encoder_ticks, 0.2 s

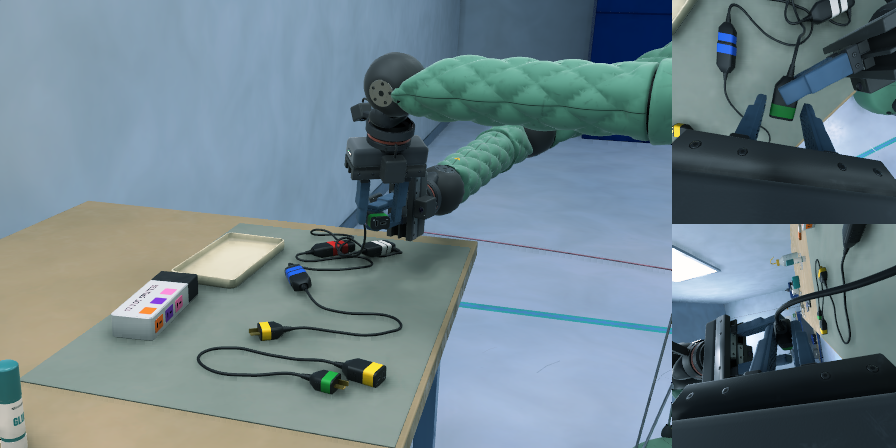R joints 63 -16 -87 66 -39 -8 10, 689 643 118, 27 96 0, 1 0 -100, 19. L joints 55 85 -57 99 -83 78 -44, 678 664 130, 15 -22 -96, -83 -56 0, 44. Torso joints 681. Camera 370 1745 458, 31 -90 -29, -94 -34 2
2770,1862,1055,2803,1608,1955,2164,19,2678,3017,1400,3177,1106,2931,1547,44,681

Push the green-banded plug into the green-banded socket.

2770,1862,1055,2803,1608,1955,2164,0,2686,3026,1410,3175,1115,2947,1544,44,681
